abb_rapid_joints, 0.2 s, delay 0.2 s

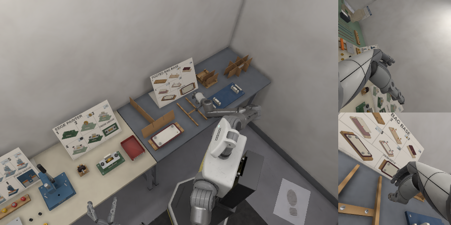R joints -33 55 -6 112 -19 -53 91, 374 -639 64, 22 -30 -93, 68 -63 36, 30, tips 15 28 134, 26 74 136, 7 74 135, -11 43 72. L joints -20 56 29 134 64 -18 103, 507 451 488, 56 -81 17, -82 -57 2, 104, tips 9 10 133, 25 -112 135, 7 -113 135, -11 -113 131. Torso joints 806. Base. Camera 146 596 1735, 19 -51 -84, -91 -41 4
T_ROB_R: MoveAbsJ [-32.7,55.2,-5.6,111.6,-19.4,-52.6,90.5], vmax, fine, tool0;
T_ROB_R: g_MoveTo 30.0;
T_ROB_R: Set_thumb [14.8,27.6,134.4];
T_ROB_R: Set_index [25.8,73.8,135.5];
T_ROB_R: Set_middle [6.8,73.9,135.0];
T_ROB_R: Set_ring [-10.7,43.0,71.7];
T_ROB_L: MoveAbsJ [-20.2,56.2,29.0,133.9,64.2,-17.8,102.8], vmax, fine, tool0;
T_ROB_L: g_MoveTo 103.7;
T_ROB_L: Set_thumb [8.8,9.9,133.1];
T_ROB_L: Set_index [24.9,-112.5,134.8];
T_ROB_L: Set_middle [6.5,-112.5,135.3];
T_ROB_L: Set_ring [-11.4,-113.1,131.3];
Set_torso [805.5];
Set_base [0.0,0.0,0.0];

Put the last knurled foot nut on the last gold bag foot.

T_ROB_R: MoveAbsJ [-33.7,71.8,-4.4,100.4,13.2,-40.4,85.0], vmax, fine, tool0;
T_ROB_R: g_MoveTo 30.1;
T_ROB_R: Set_thumb [15.0,28.0,134.4];
T_ROB_R: Set_ring [-10.7,43.0,71.8];
T_ROB_L: MoveAbsJ [-20.2,56.2,28.9,133.9,64.2,-17.8,102.7], vmax, fine, tool0;
Set_torso [806.3];
Set_base [0.0,-0.1,0.0];
